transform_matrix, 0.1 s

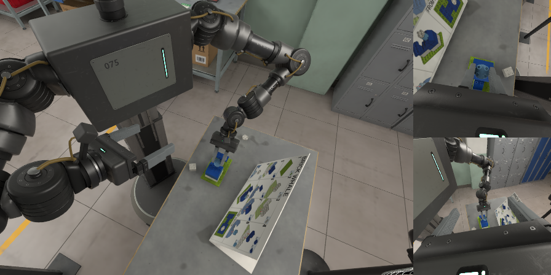R 338 -80 1328, -19 93 -31, 94 26 22, 110. L 317 167 923, 26 -51 -82, -89 -45 0, 30. Base. Camera 620 -146 1715, -45 36 -82, 60 80 3
right matrix: -0.288 0.939 -0.186 0.338 0.253 0.262 0.931 -0.080 0.924 0.221 -0.313 1.328; gripper: 0.110
left matrix: 0.369 -0.893 0.256 0.317 -0.733 -0.449 -0.511 0.167 0.571 0.001 -0.821 0.923; gripper: 0.030
base: 0.000 0.000 0.000

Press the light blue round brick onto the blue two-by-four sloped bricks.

right matrix: -0.289 0.939 -0.186 0.338 0.252 0.262 0.932 -0.080 0.924 0.222 -0.313 1.328
left matrix: 0.356 -0.901 0.247 0.314 -0.736 -0.433 -0.520 0.158 0.575 0.003 -0.818 0.906; gripper: 0.000
